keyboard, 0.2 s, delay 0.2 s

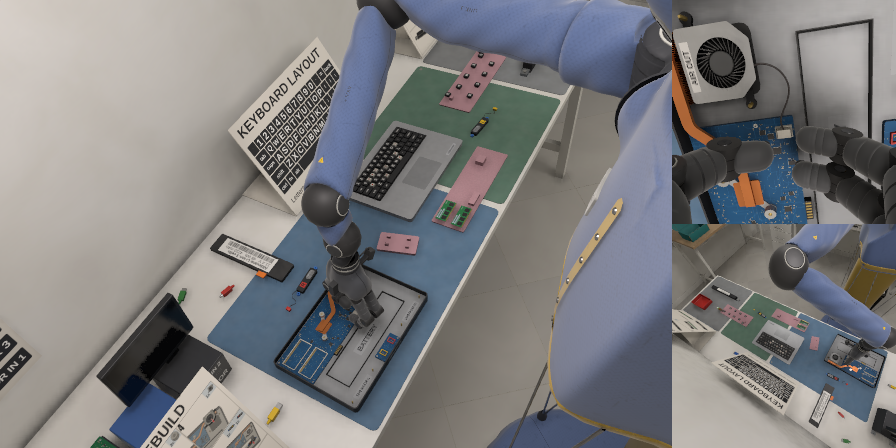R -136 1202 731, -4 100 -4, 71 1 -71, 16, tips 0 -20 158, 15 19 160, -15 18 160. Base. Camera 1239, -11 77 63, 99 14 0

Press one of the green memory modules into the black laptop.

> a1 r10 i1 l1 x1
